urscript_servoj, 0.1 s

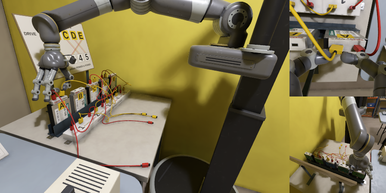R joints -28 76 28 44 -46 81 -87, 610 477 191, -13 4 -99, -35 94 8, 15, tips 0 -24 159, 30 95 176, 0 15 159, -30 95 177. Torso joints 863. Base. Camera -54 755 454, 52 -76 -39, -80 -59 8
servoj([-0.4940, 1.3248, 0.4871, 0.7696, -0.7962, 1.4097, -1.5211])
rq_move(229)
set_thumb([0.000, -0.024, 0.159])
set_index([0.030, 0.095, 0.176])
set_middle([0.000, 0.015, 0.159])
set_ring([-0.030, 0.095, 0.177])
set_torso([0.863])
set_base([0.000, 0.000, 0.0000])

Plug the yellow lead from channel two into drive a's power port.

servoj([-0.5008, 1.3402, 0.4878, 0.7608, -0.7944, 1.4072, -1.5206])
rq_move(255)
set_thumb([0.000, -0.009, 0.152])
set_middle([0.000, -0.005, 0.149])
set_base([0.000, 0.000, -0.0005])
